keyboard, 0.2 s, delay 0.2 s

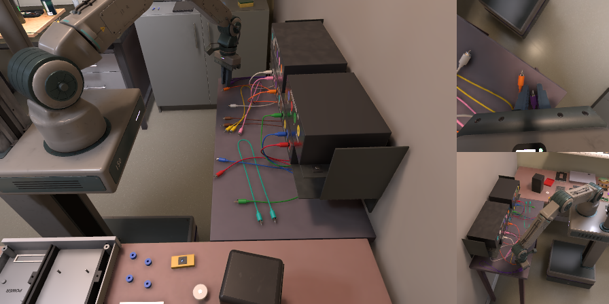R -37 606 1026, -11 99 -10, -64 0 77, 16. Base. Camera 1427, -3 70 71, 100 4 0

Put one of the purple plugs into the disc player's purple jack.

> d2 f1 w1
